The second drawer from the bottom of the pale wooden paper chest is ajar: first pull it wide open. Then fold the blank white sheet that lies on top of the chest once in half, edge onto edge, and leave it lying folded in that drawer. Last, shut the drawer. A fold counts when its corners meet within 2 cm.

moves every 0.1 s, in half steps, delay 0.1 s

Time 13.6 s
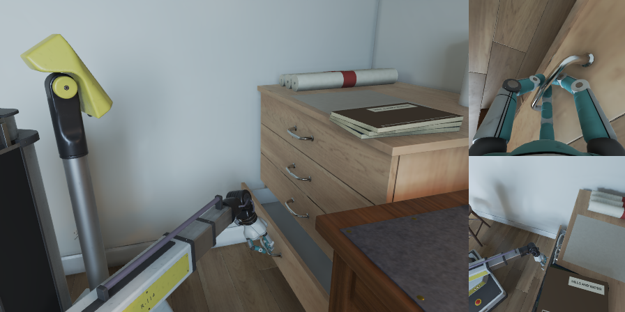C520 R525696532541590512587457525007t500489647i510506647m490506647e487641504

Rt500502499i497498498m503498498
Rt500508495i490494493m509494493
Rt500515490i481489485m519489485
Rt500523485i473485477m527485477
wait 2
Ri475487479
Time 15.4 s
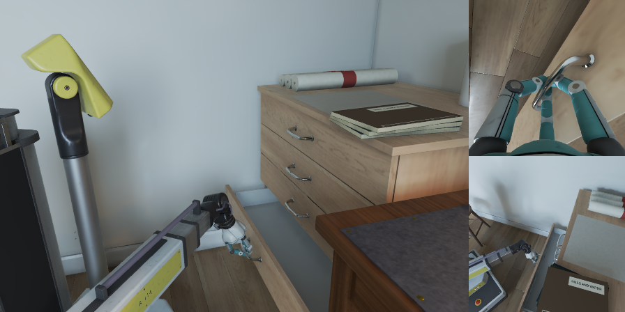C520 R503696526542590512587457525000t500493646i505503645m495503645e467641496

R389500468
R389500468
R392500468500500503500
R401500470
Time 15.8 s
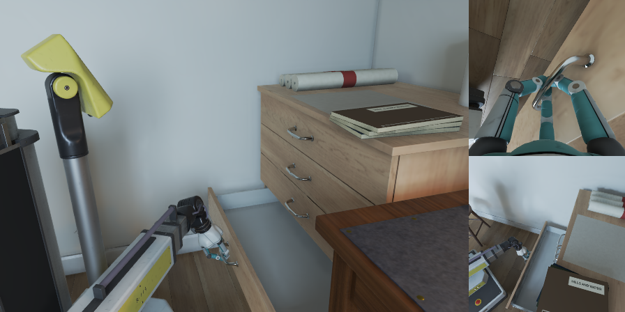C520 R482696520542590512587457525000t500493646i505503645m495503645e450641489

R417500475
R433500481
R454500486
R469500490
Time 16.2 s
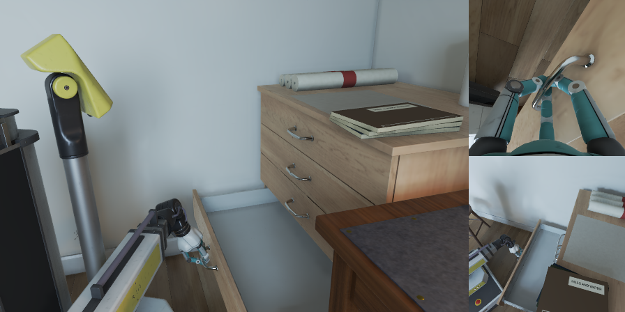C520 R466696516541590512587457525000t500493646i505503645m495503645e436641484

hold
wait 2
R500500500500500500500
hold
hold
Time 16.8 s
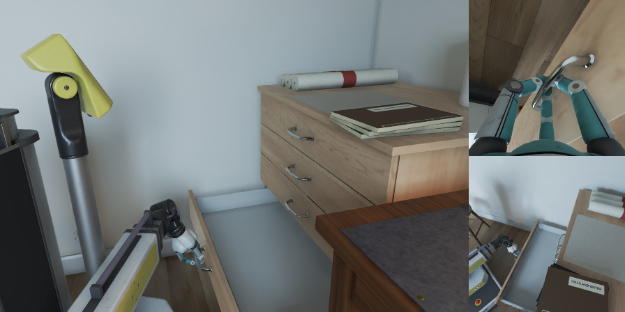C520 R463696515541590512587457525000t500493646i505502645m495502645e434641483

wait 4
Rt500520486
Ri476486479m524486479
R500500500t500518487i479487480m521487480
Rt500504494i493495491m507495491
Rt500485500i514507500m486507500
Rt500478502i524513503m476513503
Rt500477502i524513504m477513504
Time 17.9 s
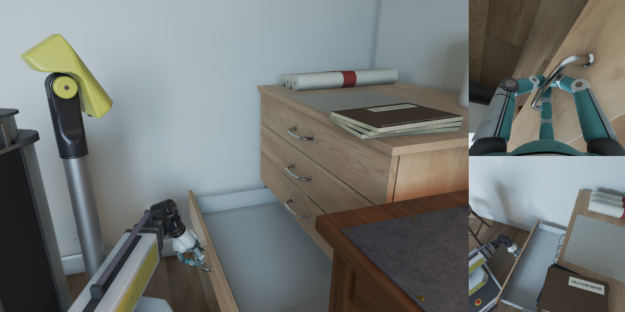C520 R463696515541590512587457525007t500486644i509504643m491504643e434641483

Rt500486502i516509503
Rt500496500i506504501m494504501
R500500500i501501500m499502500
Ri499500500
Rt500501500m501500500
Rt500501500i498500500m501500500
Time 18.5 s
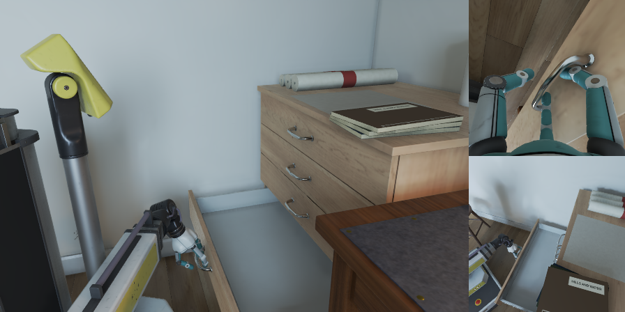C520 R463696515541590512587457525047t500469646i528515647m472515647e434641483

hold
Rm501500500
hold
R500496500t500501500i499500500m501500500
R500486500m501500500e500486500
R500472500e500474500
R500460500e500462500
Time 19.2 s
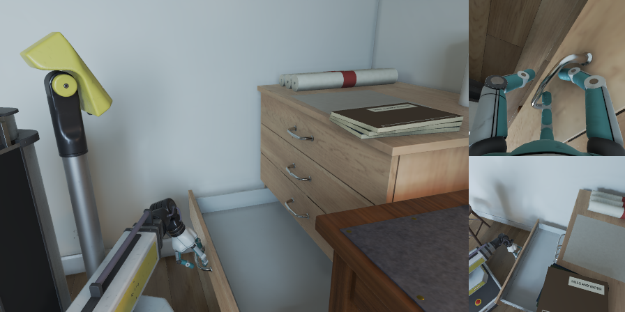C520 R463695515541590512587457525045t500470646i526515647m473515647e434640483

R500450500e497456500
R500442500e493452497
R500440500e493452497
R500440500e496452498
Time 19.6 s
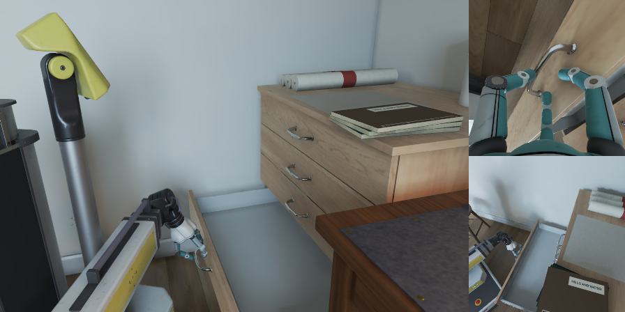C520 R463685515542590512587456524045t500470646i526515647m474515647e434631483

R502442499e499452498
R502442499e499452498
R500442500e499452498
R500444500e498452501
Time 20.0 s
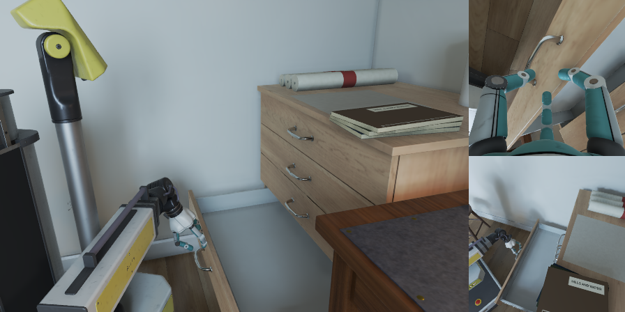C520 R463675515543590512586456524045t500470646i526515647m474515647e433621483

R500442500e497452500
R500444500e500452500
R500444500e499452498
R500442500e499452498
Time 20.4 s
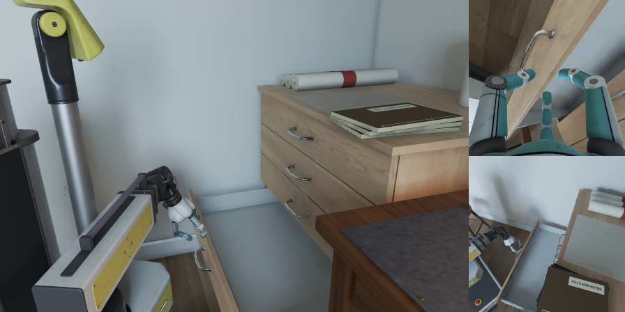C520 R463665515542590512586456524045t500470646i526515647m474515647e433611483

R500444500e499452498
R500442500e499452498
R500444500e500452500
R500450500e503452500
